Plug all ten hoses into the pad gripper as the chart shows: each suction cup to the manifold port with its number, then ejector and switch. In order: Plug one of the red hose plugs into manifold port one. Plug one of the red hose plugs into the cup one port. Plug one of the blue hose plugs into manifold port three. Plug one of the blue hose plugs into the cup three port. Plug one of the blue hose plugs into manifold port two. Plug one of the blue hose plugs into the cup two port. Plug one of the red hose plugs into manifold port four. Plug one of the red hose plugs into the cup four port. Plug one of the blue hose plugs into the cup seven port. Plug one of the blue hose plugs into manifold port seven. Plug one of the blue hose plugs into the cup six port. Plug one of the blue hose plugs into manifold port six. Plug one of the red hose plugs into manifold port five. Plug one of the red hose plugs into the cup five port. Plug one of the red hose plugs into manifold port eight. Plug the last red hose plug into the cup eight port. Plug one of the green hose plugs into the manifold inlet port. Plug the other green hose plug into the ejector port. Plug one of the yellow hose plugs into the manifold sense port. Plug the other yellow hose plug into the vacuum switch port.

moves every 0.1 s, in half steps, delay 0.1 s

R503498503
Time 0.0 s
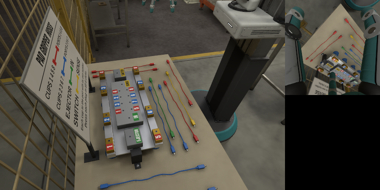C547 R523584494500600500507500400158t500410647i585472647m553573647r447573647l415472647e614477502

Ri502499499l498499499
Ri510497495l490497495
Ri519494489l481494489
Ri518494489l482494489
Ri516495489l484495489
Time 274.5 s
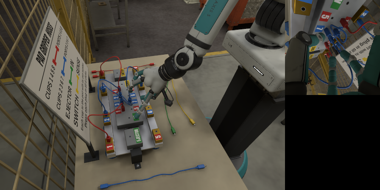C547 R495623372435574518429433523042t500466649i612463629m515521647r485521647l387464629e581489388

hold
R502498501
Rt500501500
hold
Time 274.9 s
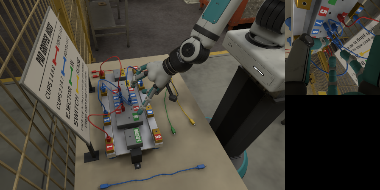C547 R497617372436574518429433523037t500473647i612463629m515521647r485521647l387464629e586486390

R506498499500500497500
R511498493499498494500
R519498487499496489500
R526500480500496484500
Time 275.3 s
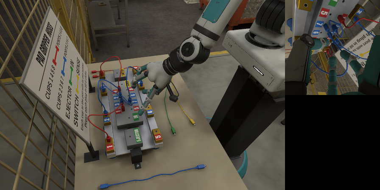C547 R498617371437576518428435522036t500474647i612463629m515521647r485521647l387464629e586486390

R531500471499496479500
R535500467499494476500
R536500468499494476500
R536500468499494476500
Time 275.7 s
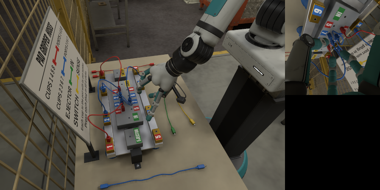C547 R504618364448584515418446520036t500474647i612463629m515521647r485521647l387464629e589484390

R539500465499494473500
R543500460498492470500
R545500457498492468500
R549502455498492465500
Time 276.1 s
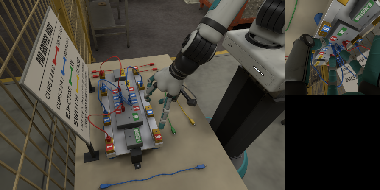C547 R513618356464592513409462516036t500474647i612463629m515521647r485521647l387464629e590484388

R553502450498492465500
R554502449497490462500
R557504449497490462500
R557506449497490462500
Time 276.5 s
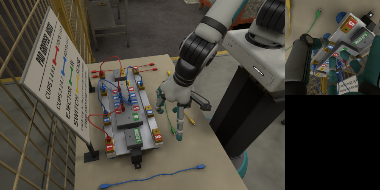C547 R524619345488599510401487510036t500474647i612463629m515521647r485521647l387464629e589486385

R554508449497492462500
R553514450499492460500
R551522454499490460500
R549530455497490462500
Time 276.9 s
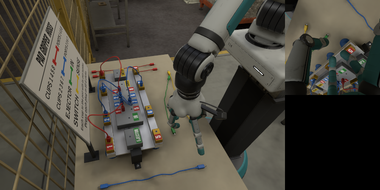C547 R536621333515599508401514504036t500474647i612463629m515521647r485521647l387464629e584491378

R547540458497492462500
R544548461497492462500
R538556466497492462500
R534560471497490462500
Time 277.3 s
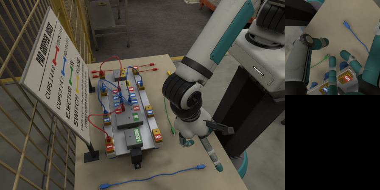C547 R547629323541591508409541496036t500474647i612463629m515521647r485521647l387464629e576503369

R530566473498490465500
R529572474498492468500
R528572479499496476500
R522568482498498483500
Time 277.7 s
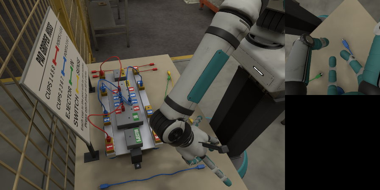C547 R553643316562577511423563490036t500474647i612463629m515521647r485521647l387464629e567522359

R514552489498498490500
R508536496
R504518501
hold
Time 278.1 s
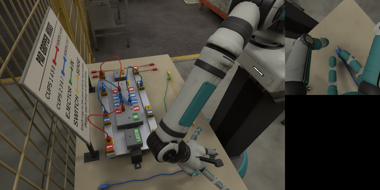C547 R557655313569572512429570488036t500474647i612463629m515521647r485521647l387464629e563535354

hold
hold
R499508504500498503500
R501518506500496503500
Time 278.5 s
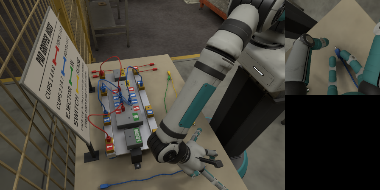C547 R557656313568572511429569488036t500474647i612463629m515521647r485521647l387464629e563535354

R502524504
R502522501
R503516503
R500510503t500502500m499498500r501498500
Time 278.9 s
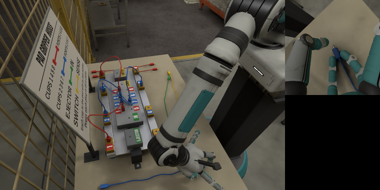C547 R557661313568573513429569487036t500474647i612463629m515521647r485521647l387464629e563539353

R499506502t500505500m497496500r503496500
R499506502t500505500
R500504503t500505500m496498501r503498501
Rt500505500m499502501r500502501
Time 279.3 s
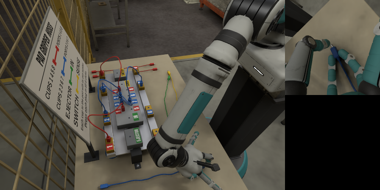C547 R556662313567573513428569487025t500479647i612463629m514515646r487515646l387464629e563540353

Rt500505500
Rt500505500
Rt500505500
Rt500505500
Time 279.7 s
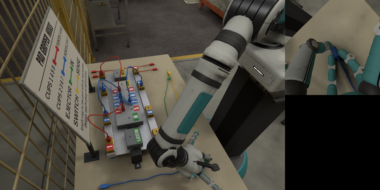C547 R556662313567573512428569487021t500485647i612463629m513515646r487515646l387464629e562541353

Rt500505500
Rt500505500
Rt500505500
Rt500506500
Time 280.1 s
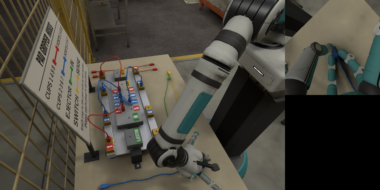C547 R556662313567573512428569487017t500491647i612463629m513515646r487515646l387464629e562541353

Rt500502499m498500500r502501500
Rt500502497i499501501m496499499r503499499l501500501
Rt500498498i499500501m496498499
Rt500494500i500500501m496498500r504498500
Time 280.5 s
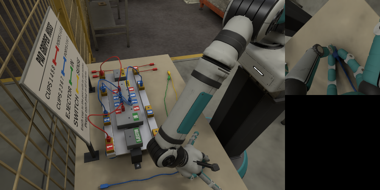C547 R556663313567573512428569487013t500495645i612464630m513514646r487514646l387464629e562541353

Rt500491502i501500499m496498501r504498501l500500499
R503496503r505498501l499500499
R503494503i501500499m495499500r506498500
R503488503i502499498m494499499
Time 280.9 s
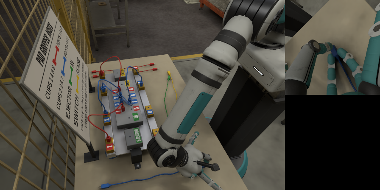C547 R556662313568573513429569487017t500486647i610464632m513513648r487513648l388464629e562541353

R502476501m493498498r507498498
R500462503i503499497m492498498r508498498
R500452503m492498497
R500450503m491498497r509498497
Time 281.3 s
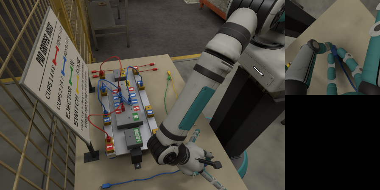C547 R556657313568573513429569487016t500486647i611464631m512512648r488512648l387463629e563537354

R502466501m490498496r510498496
hold
Rm489499496r511499496
Rm488499496
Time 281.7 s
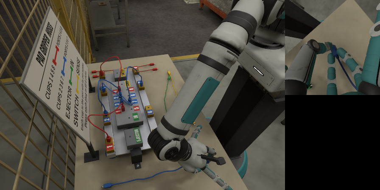C547 R556652313567573513428569487016t500486647i611464631m512512648r488512648l387463629e564532355

Rm488499495r512499495
Rm487499495r513499495
R502490501
R500478500500500503500m486499495r514498495
R501460498502504507500r515498495
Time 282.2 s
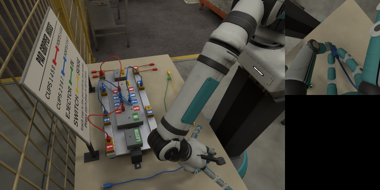C547 R556651313568573513429569487016t500486647i611464631m512512647r488512647l387463629e564532355

R501438498504508511500m485498495
R504420498507512516500m484498494r516498494
R504410495512516523500
R504408495515518525500m483498494r517498494
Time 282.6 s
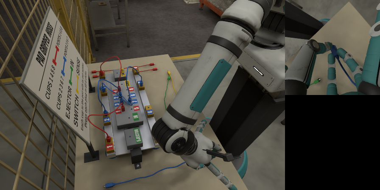C547 R556640312562577511423563493016t500486647i611464631m512512647r488512648l387464629e569520358

R504408495514518527500r517498493
R504410495514520527500m482498493r518498493
R504410495514520527500m481498493
R504410495514520527500m481497492r519497492
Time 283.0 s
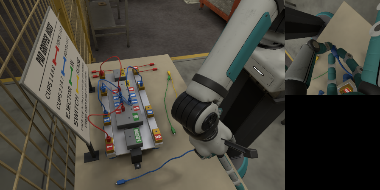C547 R556621311548587513412547511016t500486647i611464631m512512648r489512647l387464629e580503364

R504410495514520527500m480497492
R504416501516520528500r520497492
R506426512516518528500m479497492
R509442530514518527500m479497491r521497491
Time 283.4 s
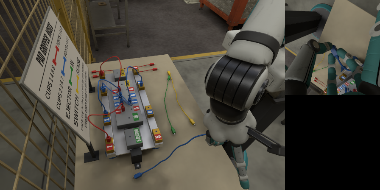C547 R556603310531594517408526529016t500486647i612464630m512512647r489512647l387464629e591493370

R509460549514520527500m478497491
R511478566516520528500r522497491
R514490578516520528500m477497490r522497490
R513494585514520527500
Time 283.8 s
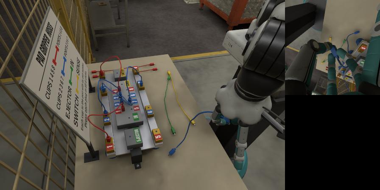C547 R558594319515596524410503544016t500486647i612464630m512512647r489512647l387464629e600485378

R513496588514520527500m476496490r523497490
R515496587516520528500m476496489
R515496587516518528500m475496489r524497490
R515496587516518528500r524496489
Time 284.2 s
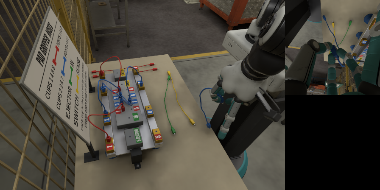C547 R560593337500594533420480556016t500486647i612464630m511512647r489512647l387464629e608479388

R513498588516520528500m474496488r525496489
R512498587516520528500
R512498587516520528500r526496488
R513498585516520528500m473496488
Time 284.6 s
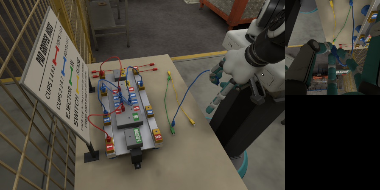C547 R563593356486589544435458563016t500486647i612464630m511512647r489512647l387464629e614476397

R513498585515520525500m473496487r527496488
R510500583515520525500m472496487
R502504577514520527500r528496487
R486508555514518524500m472496486
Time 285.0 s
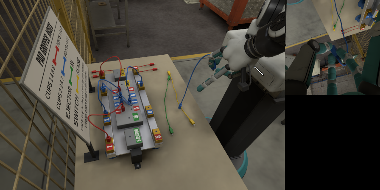C547 R565593374477579556455440566016t500486647i612464630m511512647r489512647l387464629e618474403

R465516531510512519500m471495486
R442526502507508511500r529495486
R422534478503504505500
R411538467m470495485r530495485
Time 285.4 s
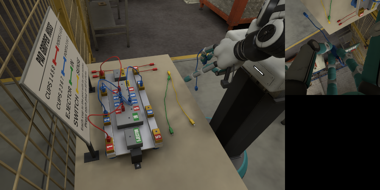C547 R558596381473571565470430565016t500486647i612464630m511512647r489512647l387464629e613476397

R408540467
R409542472
R408548477m469495484r531495484
R410554478
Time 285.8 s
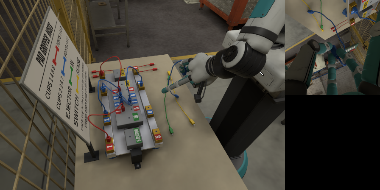C547 R539605375473570566471429564015t500486647i612464630m511512647r489512647l387464629e599483384

R414558479m468495484r532495484
R422564478499498502500m468495483r532495483
R429572476r532494483
R442572473m467494483r533494483
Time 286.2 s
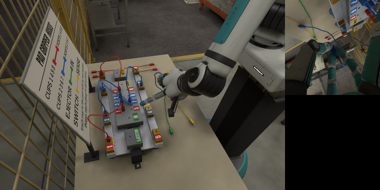C547 R520617370473570566471429564015t500486647i612464630m511512647r489512647l387464629e583494374

R454568471m467494482r533494482
R470554476
R484536485m466494482r534494482
R493518492m466494481
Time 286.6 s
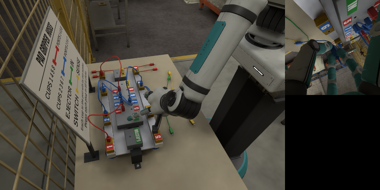C547 R510632364473570566471429564015t500486647i612464630m511512647r489512647l387464629e573507366

Rr534494481
Rm465494481r535494481
hold
Rm465494480r535494480
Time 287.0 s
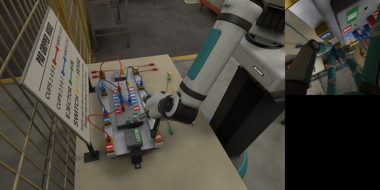C547 R509635363473570565471429564015t500486647i612464630m511512647r489512647l387464629e572510365

R502502501m464494480r536494480
R500508503
R499512504502500501500
R499510504m463495479r537494479
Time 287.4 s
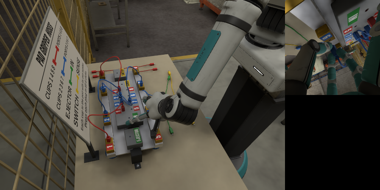C547 R508636363472570565471429564015t500486647i612464630m511512647r489512647l387464629e571510364

R500508503
R502508501m463494479
R503510503
R503510503
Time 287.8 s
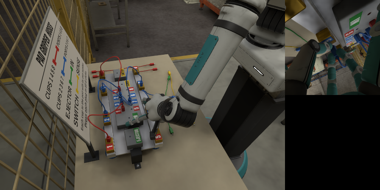C547 R508638363472570566472428564015t500486647i612464630m511512647r489512647l387464629e570512364

R503510503m463494478
Rm463493478r537493478
hold
hold
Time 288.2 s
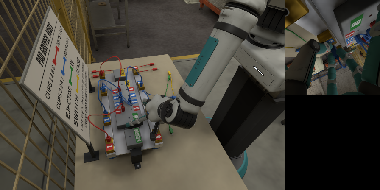C547 R508639363472569566472428563015t500486647i612464630m511512647r489512647l387464629e570513363

R502508507
R502512507r538493478
R504516508m462492477r538492477
R502520510
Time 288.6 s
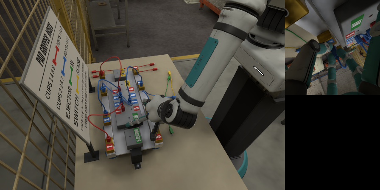C547 R508639363472569566472428563014t500487646i612464630m511512647r489512647l387464629e570513363

R502520510t500498501
R504518508t500495502
R503516505t500493504
R505514504t500492504m462491476
